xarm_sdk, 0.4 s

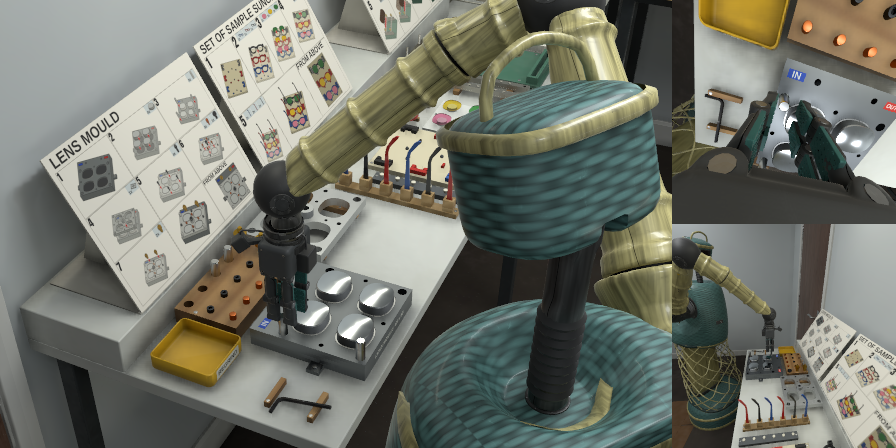R 670 7 96, 0 0 -100, 61 -79 0, 26. Base. Camera -404 477 1115, 72 -37 -59, -47 -88 -1
arm.set_servo_cartesian([670.1, 6.6, 96.2, -179.9, 0.0, 37.8])
arm.set_gripper_position(198)
base.move(0.0, 0.0, 0.0)

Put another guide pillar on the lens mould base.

arm.set_servo_cartesian([751.7, 22.5, 104.8, -179.9, -0.1, 37.3])
arm.set_gripper_position(221)
